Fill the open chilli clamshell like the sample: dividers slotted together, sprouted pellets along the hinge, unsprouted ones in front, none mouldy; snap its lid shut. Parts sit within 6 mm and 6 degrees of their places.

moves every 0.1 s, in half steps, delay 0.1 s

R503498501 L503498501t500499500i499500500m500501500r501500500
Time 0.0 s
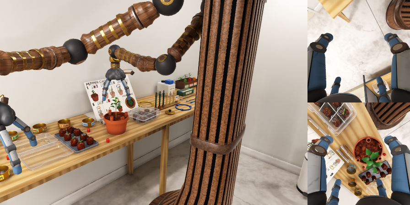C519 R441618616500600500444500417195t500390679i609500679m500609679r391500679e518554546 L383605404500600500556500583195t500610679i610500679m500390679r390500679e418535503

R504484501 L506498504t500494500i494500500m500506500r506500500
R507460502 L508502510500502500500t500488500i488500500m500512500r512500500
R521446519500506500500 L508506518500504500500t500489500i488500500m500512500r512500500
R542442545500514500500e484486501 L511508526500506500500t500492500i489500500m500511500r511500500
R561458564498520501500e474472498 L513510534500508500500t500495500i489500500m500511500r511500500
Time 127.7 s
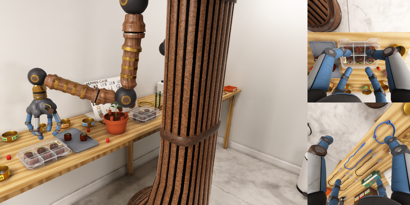C519 R616614745500600501432499573195t500390679i609500679m500609679r391500679e526549694 L368637509500600500502500400070t500545679i544500679m500455679r455500679e468592523

hold
hold
hold
hold
hold
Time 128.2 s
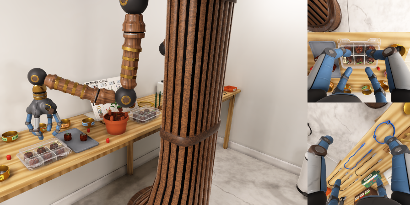C519 R616614745500600501432499573195t500390679i609500679m500609679r391500679e526549694 L368637509500600500502500400070t500545679i544500679m500455679r455500679e468592523

done
